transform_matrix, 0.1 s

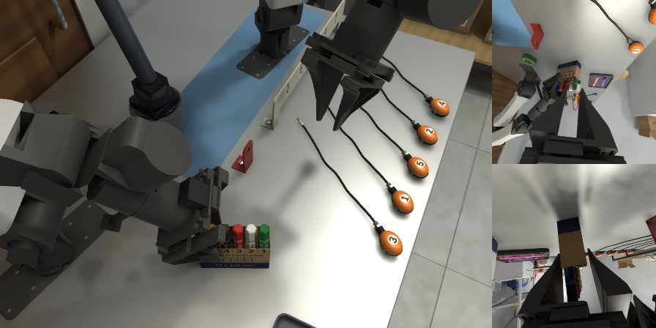R 266 -154 58, 57 41 -71, -59 81 0, 47. L 321 41 175, -7 -61 -79, 100 -7 -3, 24. Camera 451 -304 571, -36 45 -82, 80 60 -2
right matrix: -0.576 -0.587 0.570 0.266 -0.417 0.810 0.413 -0.154 -0.703 0.000 -0.711 0.058; gripper: 0.047
left matrix: 0.041 0.997 -0.069 0.321 0.788 -0.075 -0.612 0.041 -0.615 -0.029 -0.788 0.175; gripper: 0.024

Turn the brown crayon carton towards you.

right matrix: -0.578 -0.587 0.567 0.266 -0.418 0.810 0.411 -0.154 -0.701 0.000 -0.713 0.057; gripper: 0.044
left matrix: 0.041 0.997 -0.069 0.321 0.788 -0.075 -0.611 0.042 -0.615 -0.029 -0.788 0.175
